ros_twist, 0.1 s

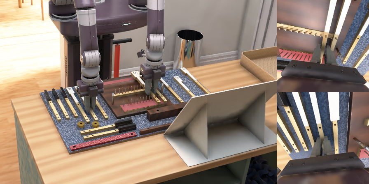R 460 -211 887, 0 0 -100, 0 100 0, 11. L 465 55 916, 0 -1 -100, 0 100 -1, 18. Base. Camera 1899 -732 1919, -76 39 -53, 42 91 6

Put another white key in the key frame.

right_twist: {linear: {x: 0.001, y: -0.002, z: 0.043}, angular: {x: 0.00, y: 0.00, z: 0.00}}
right_gripper: {position: 0.000}
left_twist: {linear: {x: 0.000, y: 0.002, z: 0.041}, angular: {x: 0.00, y: 0.00, z: 0.00}}
left_gripper: {position: 0.026}
cmd_vel: {linear: {x: 0.000, y: 0.000}, angular: {z: 0.00}}
